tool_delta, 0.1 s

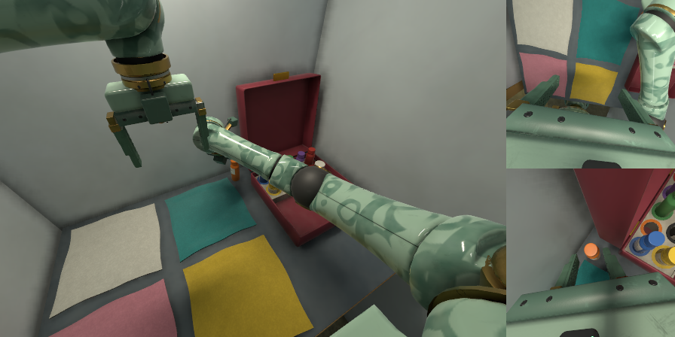R -78 440 554, 17 81 56, 95 1 -30, 45. L -149 211 289, 0 100 0, 90 0 43, 110. Camera 566, 0 66 75, 100 0 0

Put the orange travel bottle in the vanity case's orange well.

R507496510501500500500 L500500500
